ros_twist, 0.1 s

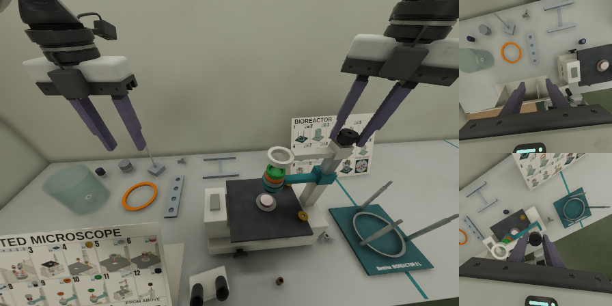R 426 -236 1175, 0 0 -100, -50 -87 0, 38. L 414 247 1149, 0 1 -100, 7 -100 -1, 55. Base. Head 2 42. Camera 154 3 1364, 74 3 -67, 4 -100 0

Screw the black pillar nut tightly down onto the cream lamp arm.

right_twist: {linear: {x: 0.000, y: 0.000, z: 0.000}, angular: {x: -0.03, y: 0.00, z: 2.05}}
right_gripper: {position: 0.038}
left_twist: {linear: {x: 0.000, y: 0.000, z: 0.000}, angular: {x: 0.00, y: 0.00, z: 0.00}}
left_gripper: {position: 0.055}
cmd_vel: {linear: {x: 0.000, y: 0.000}, angular: {z: 0.00}}
head: {pan: 0.00, tilt: 0.00}
